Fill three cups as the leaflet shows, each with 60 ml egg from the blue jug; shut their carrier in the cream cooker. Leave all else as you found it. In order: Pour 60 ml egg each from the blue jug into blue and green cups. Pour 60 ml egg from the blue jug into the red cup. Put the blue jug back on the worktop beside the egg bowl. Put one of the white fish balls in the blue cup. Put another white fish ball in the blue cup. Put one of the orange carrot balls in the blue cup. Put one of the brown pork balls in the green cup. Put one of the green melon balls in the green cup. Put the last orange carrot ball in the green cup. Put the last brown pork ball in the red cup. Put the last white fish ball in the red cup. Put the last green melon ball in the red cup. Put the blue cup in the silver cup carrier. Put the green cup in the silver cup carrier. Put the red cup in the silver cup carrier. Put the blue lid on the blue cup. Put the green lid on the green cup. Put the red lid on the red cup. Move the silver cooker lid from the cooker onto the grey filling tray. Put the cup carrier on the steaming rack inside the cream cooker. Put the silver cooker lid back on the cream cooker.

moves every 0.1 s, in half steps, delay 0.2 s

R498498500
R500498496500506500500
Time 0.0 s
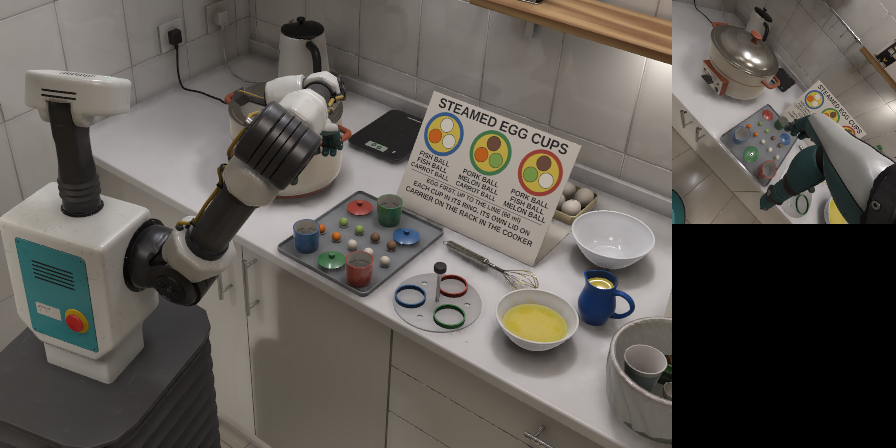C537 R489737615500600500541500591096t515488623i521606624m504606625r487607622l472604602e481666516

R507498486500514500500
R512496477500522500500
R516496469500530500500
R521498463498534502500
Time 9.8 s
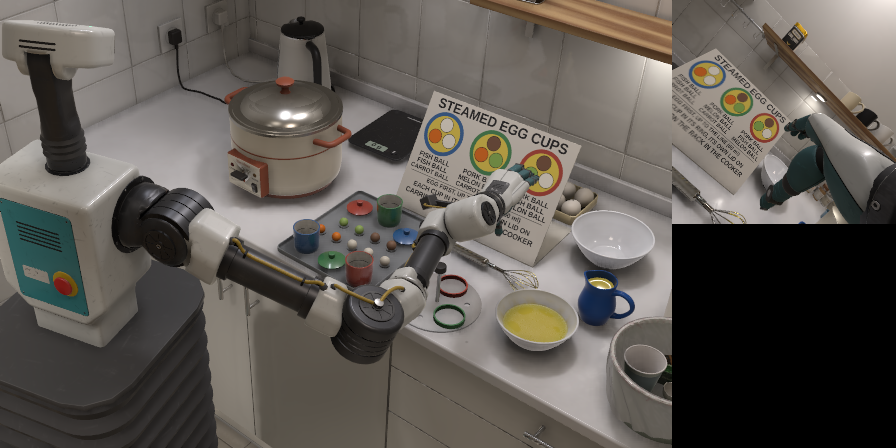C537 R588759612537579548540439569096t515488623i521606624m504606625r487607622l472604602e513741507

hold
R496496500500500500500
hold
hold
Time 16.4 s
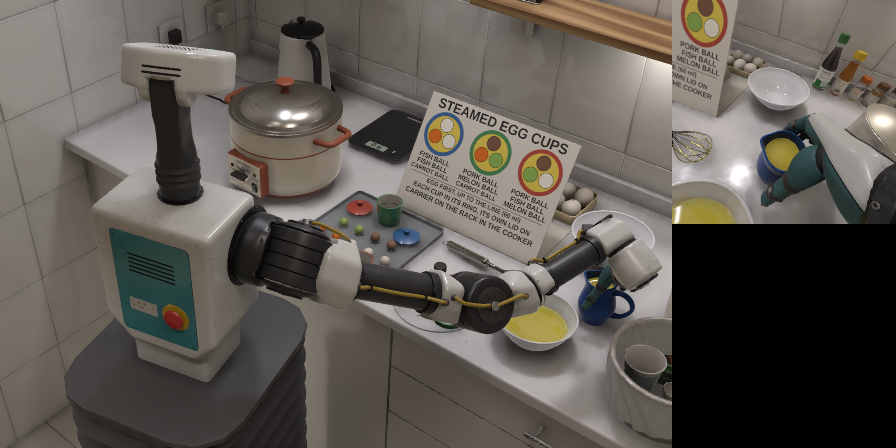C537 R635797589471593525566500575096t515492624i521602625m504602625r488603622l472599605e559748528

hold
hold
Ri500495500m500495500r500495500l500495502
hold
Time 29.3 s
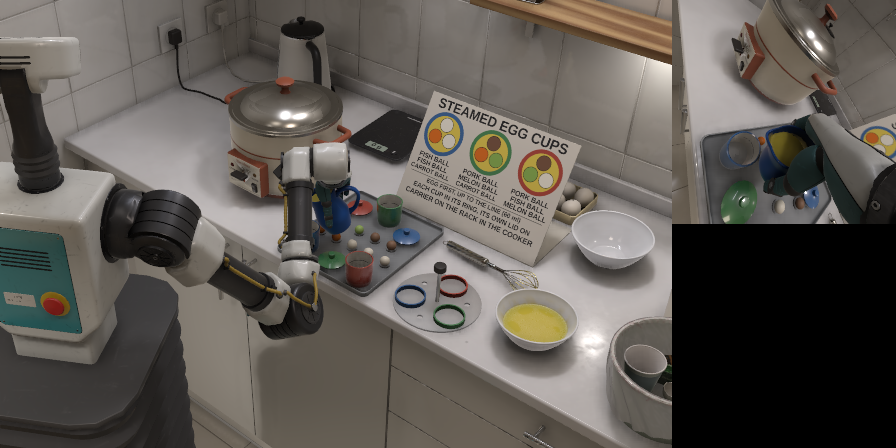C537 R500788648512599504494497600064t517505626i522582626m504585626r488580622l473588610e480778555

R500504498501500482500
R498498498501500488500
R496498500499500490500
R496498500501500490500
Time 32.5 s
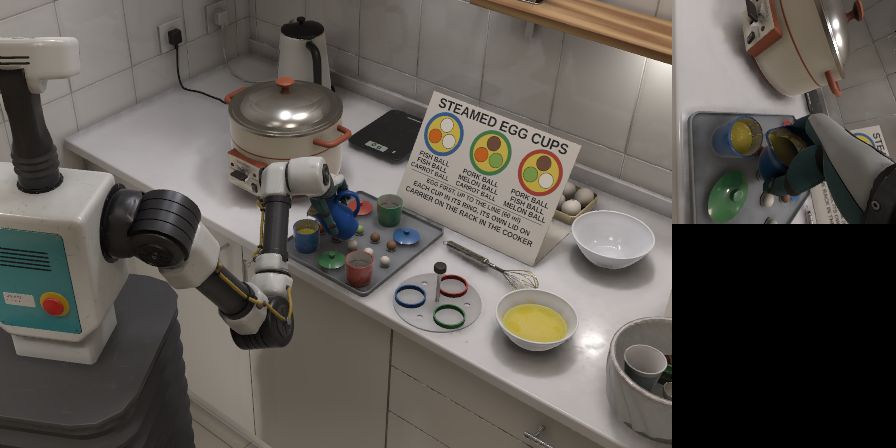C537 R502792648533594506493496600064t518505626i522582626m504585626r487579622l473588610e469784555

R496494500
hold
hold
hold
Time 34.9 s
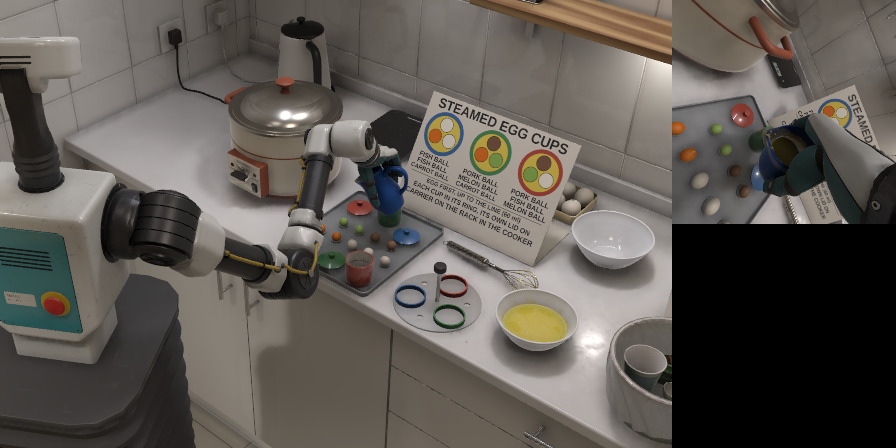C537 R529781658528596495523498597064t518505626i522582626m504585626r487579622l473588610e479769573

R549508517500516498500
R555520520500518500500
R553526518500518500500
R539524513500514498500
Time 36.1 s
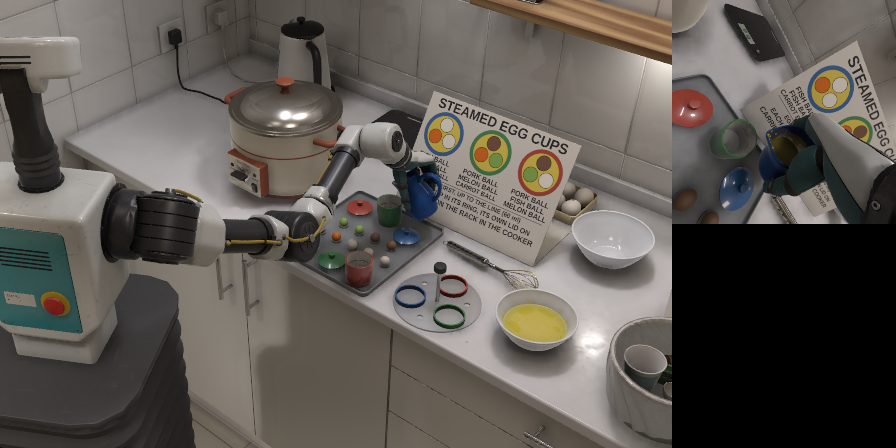C537 R548789665527596490544498590064t518505626i522582626m504585626r487579622l473588610e479757584

hold
R494502500500500496500
R490510503499500492500
R492516501493500481500
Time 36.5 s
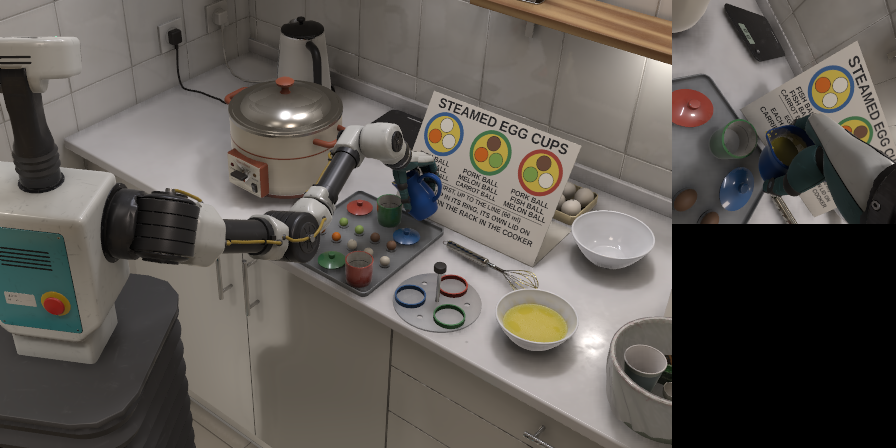C537 R548789665527596490544498590064t518505626i522582626m504585626r487579622l473588610e479757584

R498510498488500469500
R498508496484500465500
R498502496482500465500
R498496498488500477500
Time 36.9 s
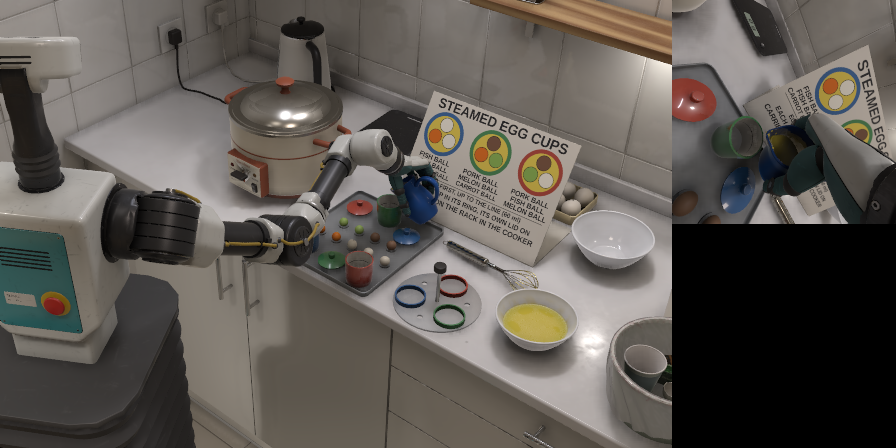C537 R548793665539591485543496590064t518505626i522582626m504585626r487579622l473588610e476760585

R498492498495500488500
R498492498498500494500
R496494498498500496500
R496492498498500496500
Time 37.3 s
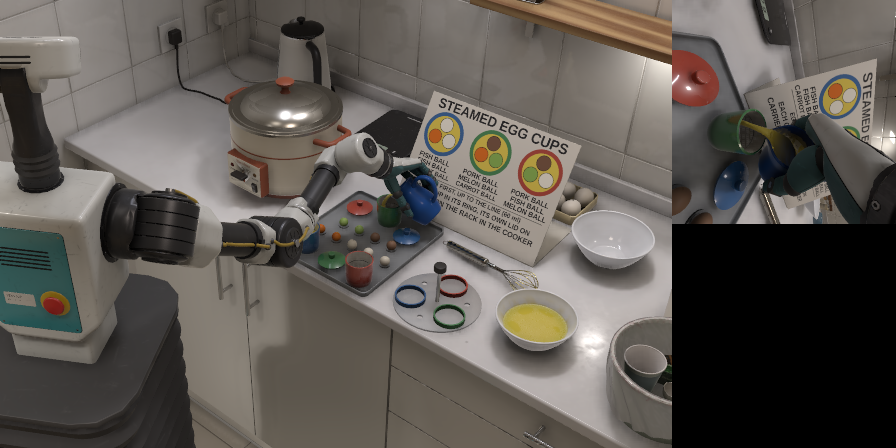C537 R549793665554581478543496590064t518505626i522582626m504585626r487579622l473588610e472762586

R496492498498500496500
R496494498498500496500
R496494500498500496500
R496494498498500496500
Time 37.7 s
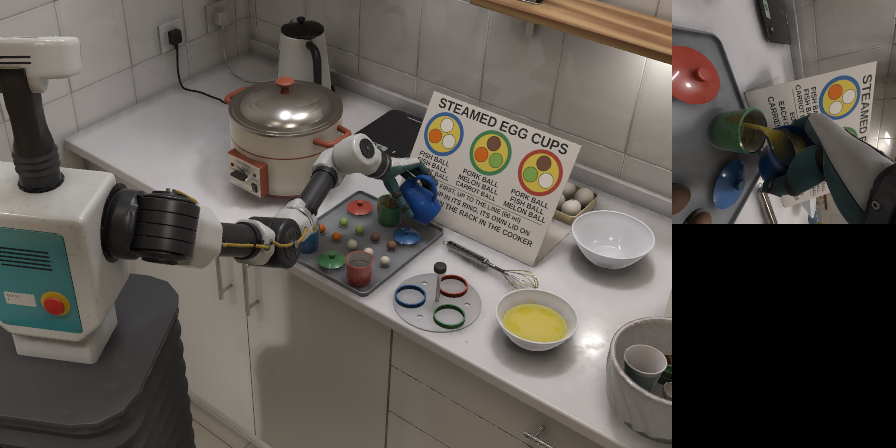C537 R549793665556579477543496590064t518505626i522582626m504585626r487579622l473588610e471762586

R496494498498500496500
hold
R496492498498500496500
hold
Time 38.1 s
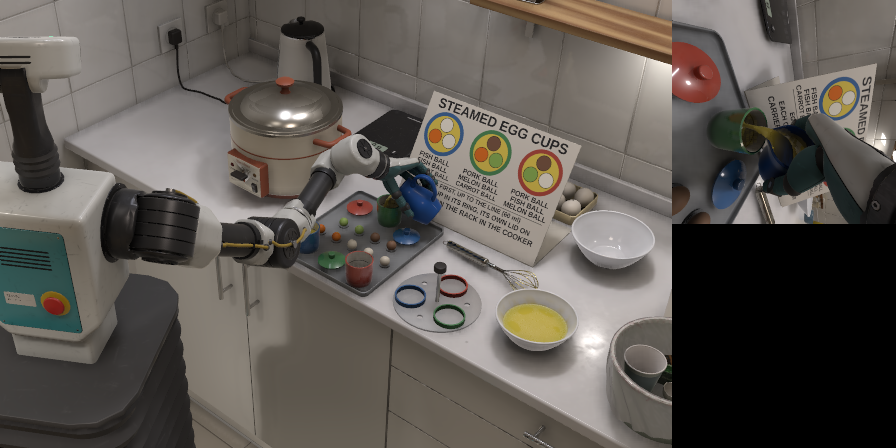C537 R549793665559577476542496590064t518505626i522582626m504585626r487579622l473588610e470763587

R494494498498500496500
R494494500
R496492500498500498500
R498490498498500496500
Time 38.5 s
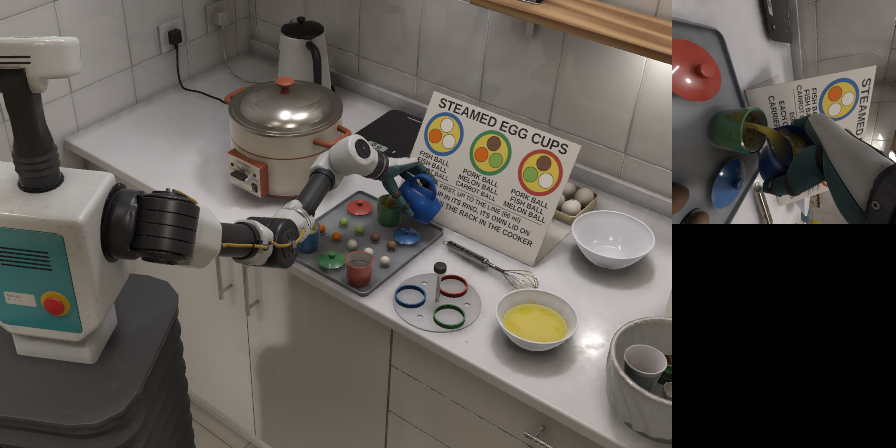C537 R549793665560576475542496591064t518505626i522582626m504585626r487579622l473588610e470763587

R496492498
hold
R496492498500500498500
R496492498498500496500
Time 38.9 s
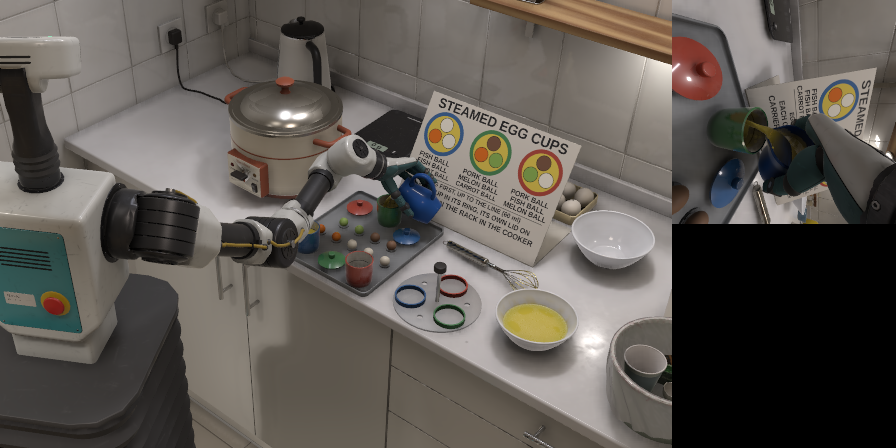C537 R549793665562574474542497591064t518505626i522582626m504585626r487579622l473588610e469763587

R496492498
R496492498498500496500
R496492498
hold
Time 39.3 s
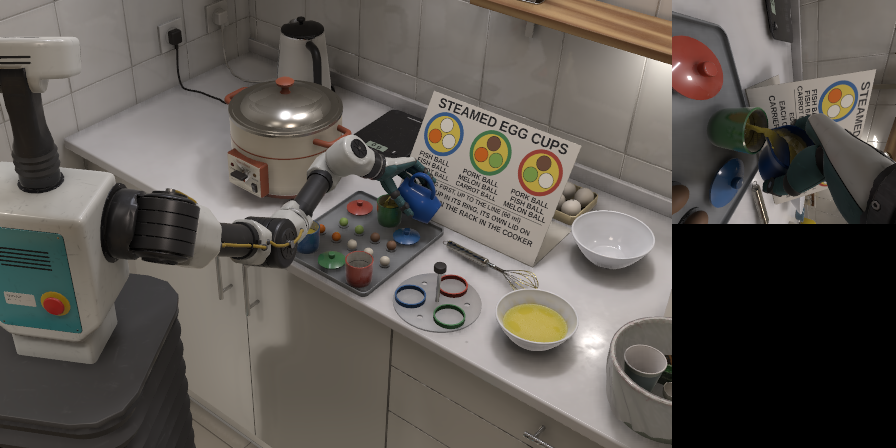C537 R549793665563573474542496591064t518505626i522582626m504585626r487579622l473588610e469763587

hold
R498494498505500510500
R498496498512500525500
R500494496516500531500
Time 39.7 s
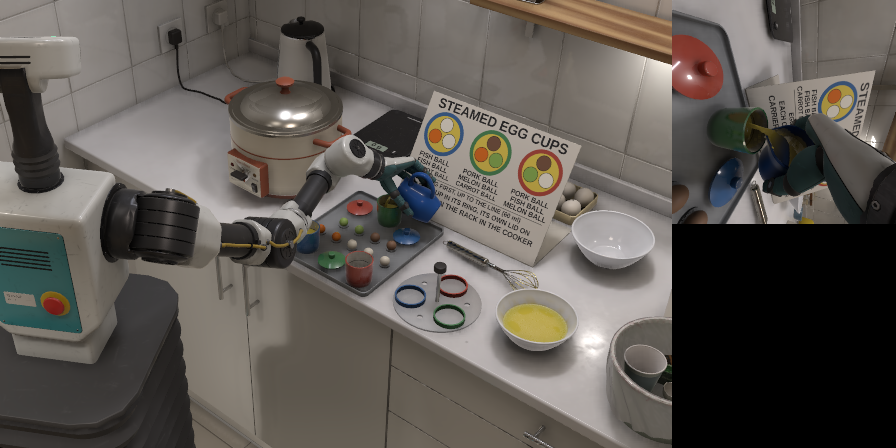C537 R549793665564572473542496591064t518505626i522582626m504585626r487579622l473588610e469763587

R498494496516500531500
R498492498511500521500
hold
hold
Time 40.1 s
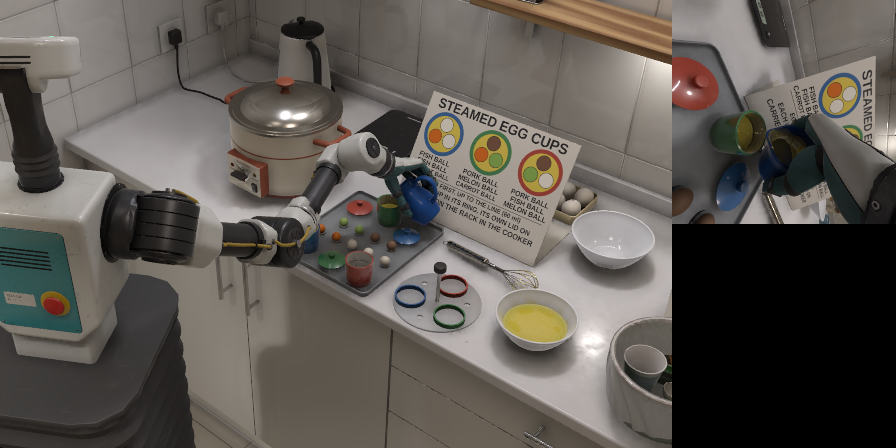C537 R549794665548586481543496590064t518505626i522582626m504585626r487579622l473588610e473762586

hold
hold
hold
hold
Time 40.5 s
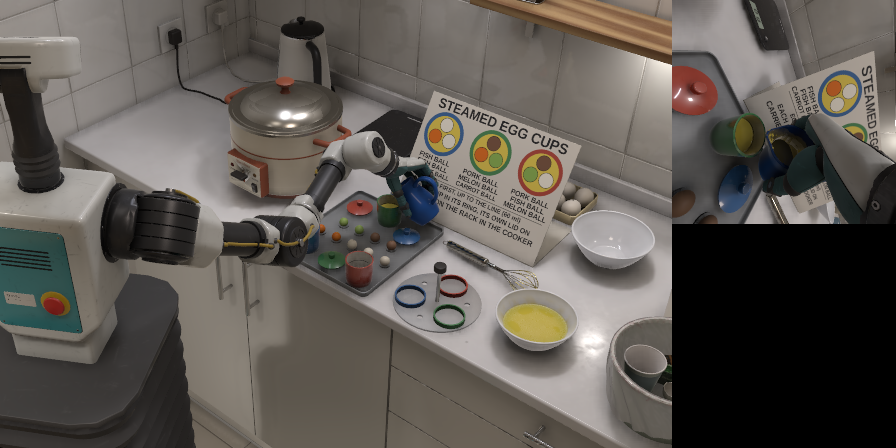C537 R548793665544588482543496590064t518505626i522582626m504585626r487579622l473588610e474761586

R496478494
R493464487
R488458473
R483462459500502500500
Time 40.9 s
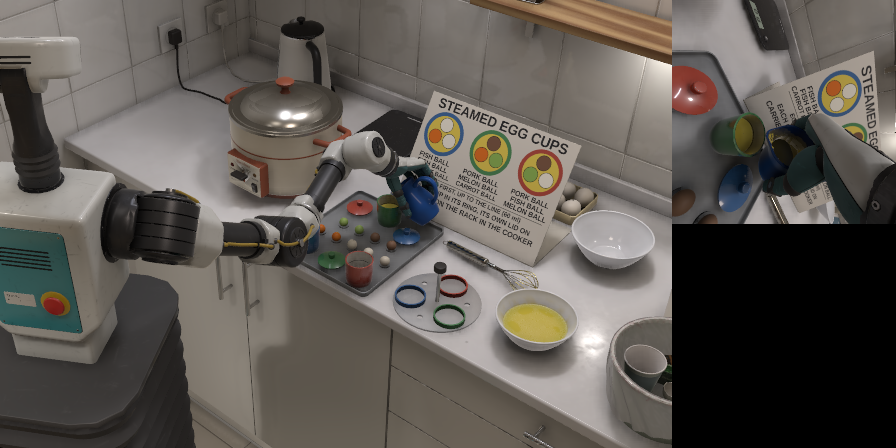C537 R548792665544588482543496590064t518505626i522582626m504585626r487579622l473588610e474761585

R478466442
R475468432498504500500
R472476434498504500500
R476484444
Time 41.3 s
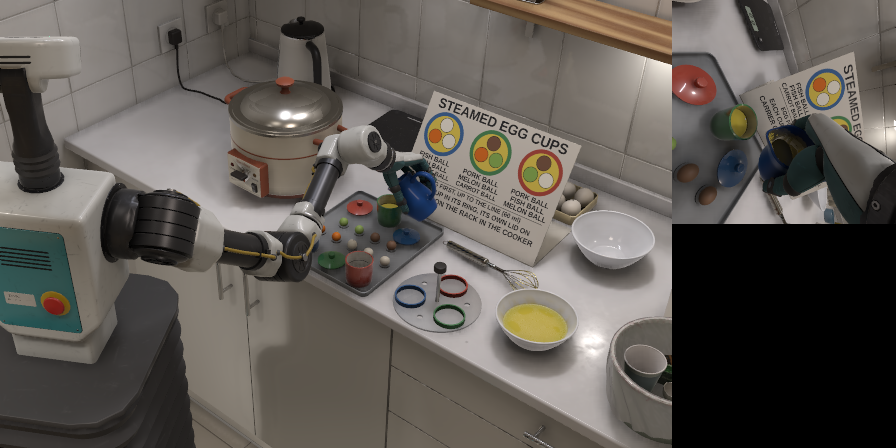C537 R546785657545588483544496590064t518505626i522582626m504585626r487579622l473588610e476767578

R483490457
R486492465500502500500
R485496461500504500500
R481500451
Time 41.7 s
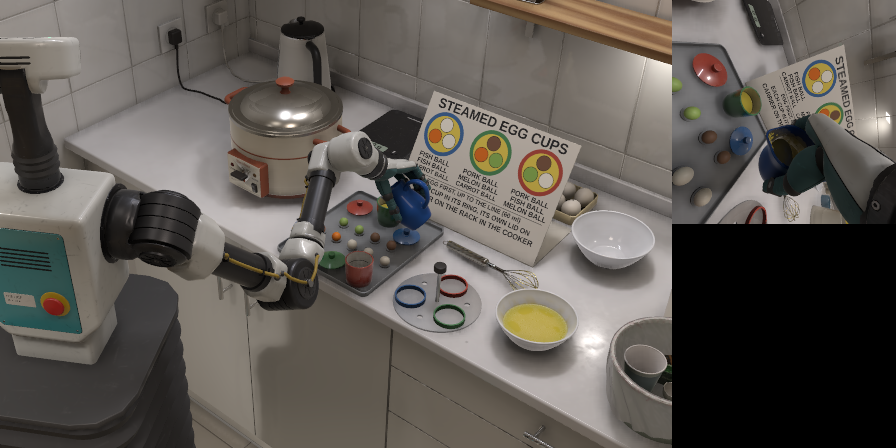C537 R541782645545588482545496589064t518505626i522582626m504585626r487579622l473588610e479773567

R476506434498504500500
R471512422498504500500
R468520416500504500500
R468522416500504500500
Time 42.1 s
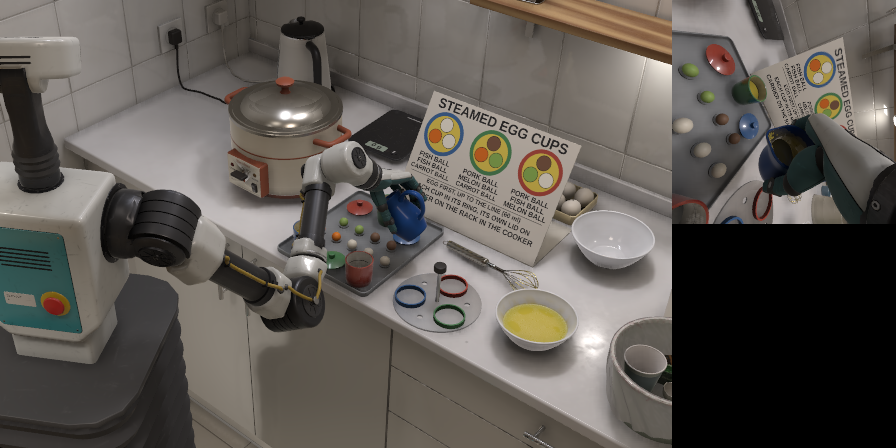C537 R538784635544587480547496588064t518505626i522582626m504585626r487579622l473588610e482776555

R471520424498504502500
R474516436
R479512452500502500500
R486508469500502500500
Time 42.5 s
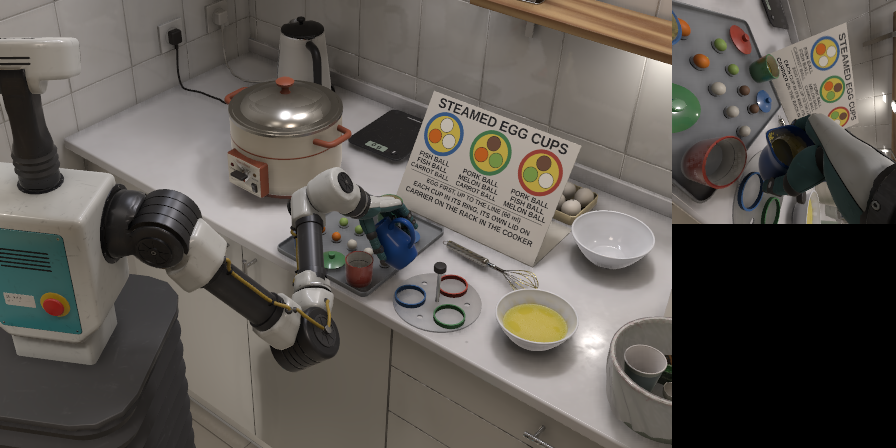C537 R532789617544587479549496587064t518505626i522582626m504585626r487579622l473588610e489776533

R491500485
R496496496
R498496500
hold
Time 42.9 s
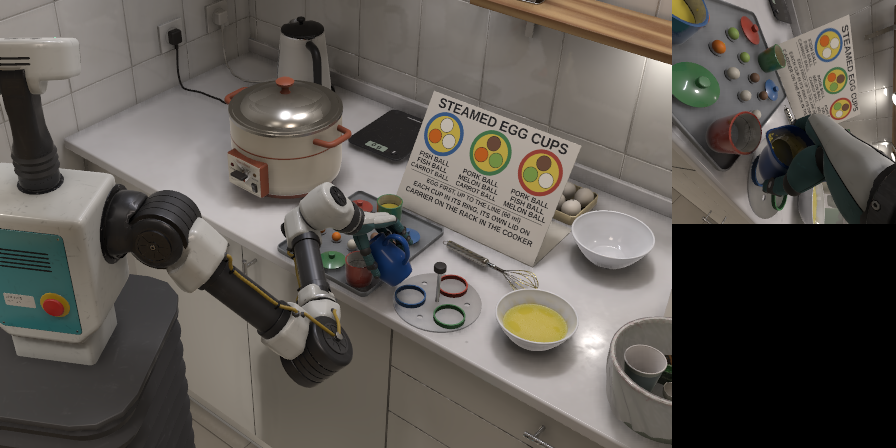C537 R529791610543588479550496586064t518505626i522582626m504585626r487579622l473588610e494771522

hold
hold
hold
R498496502
